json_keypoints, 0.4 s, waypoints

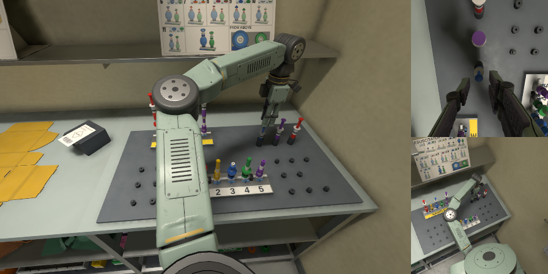R 771 -209 150, -1 0 -100, -99 -11 1, 32. Base. Camera 239 3 534, 74 3 -67, 4 -100 0
{"arm": {"points": [772.1, -209.2, 270.2, 797.0, -205.7, 150.0, 745.0, -211.4, 150.4]}, "base": [0.0, 0.0, 0.000]}

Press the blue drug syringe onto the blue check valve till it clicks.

{"arm": {"points": [772.3, -209.7, 265.9, 798.0, -206.7, 145.8, 745.9, -212.4, 145.9]}, "base": [-0.1, 0.0, 0.000]}
